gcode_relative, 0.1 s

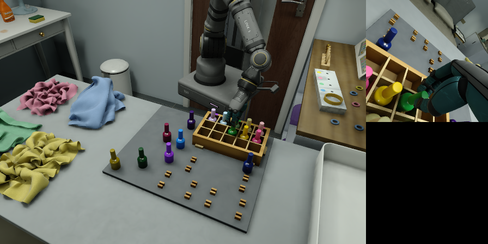R 318 287 882, 0 -3 -100, 100 -8 1, 8, tips 12 28 104, 20 48 105, 6 49 106. Base. Camera 948 589 1439, -59 -50 -64, -65 76 1

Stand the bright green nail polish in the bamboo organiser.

G91 G1 X0.0 Y0.0 Z0.0 A0.0 B0.0 C0.0 S0.0
